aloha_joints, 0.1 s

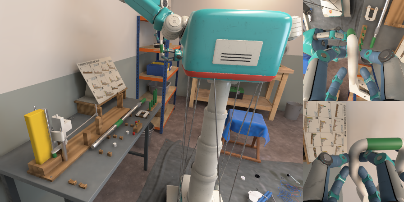R joints 85 -3 -96 80 117 24 13, 312 326 435, 3 100 -3, 71 0 70, 21, tips 0 -16 122, 18 0 122, 0 18 122, -17 0 122. L joints -31 124 46 123 125 -80 -4, 314 344 528, -3 -6 -100, -69 73 -3, 37, tips 0 25 123, 25 0 123, 0 -26 123, -26 0 124. Torso joints 643. Base. Camera -920 296 584, 93 7 -37, 9 -99 4
[-0.548, 2.159, 0.811, 2.145, 2.185, -1.397, -0.063, 0.30, 0.000, 0.025, 0.123, 0.025, 0.000, 0.123, 0.000, -0.026, 0.123, -0.026, 0.000, 0.124, 1.479, -0.060, -1.668, 1.389, 2.036, 0.413, 0.231, 0.17, 0.000, -0.016, 0.122, 0.018, 0.000, 0.122, 0.000, 0.018, 0.122, -0.017, 0.000, 0.122, 0.643, 0.000, 0.000, 0.000]

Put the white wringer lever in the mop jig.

[-0.550, 2.173, 0.810, 2.145, 2.184, -1.396, -0.056, 0.22, 0.000, 0.020, 0.123, 0.020, 0.000, 0.123, 0.000, -0.021, 0.123, -0.020, 0.000, 0.124, 1.479, -0.059, -1.668, 1.389, 2.036, 0.413, 0.231, 0.05, 0.000, 0.004, 0.110, -0.012, 0.003, 0.102, -0.002, -0.011, 0.103, 0.009, 0.003, 0.107, 0.643, 0.000, 0.000, 0.000]
